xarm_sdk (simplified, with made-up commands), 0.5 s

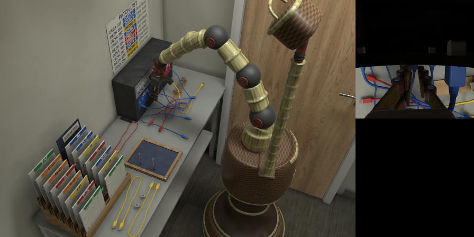R 649 -242 899, 17 -4 -98, -17 -98 1, 13. Camera 166 1292 2308, 15 -69 -71, -98 -22 0
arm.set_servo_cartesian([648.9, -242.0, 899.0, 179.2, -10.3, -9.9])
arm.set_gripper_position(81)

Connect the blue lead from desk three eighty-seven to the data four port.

arm.set_servo_cartesian([649.5, -242.4, 913.1, 179.1, -10.4, -9.9])
arm.set_gripper_position(0)
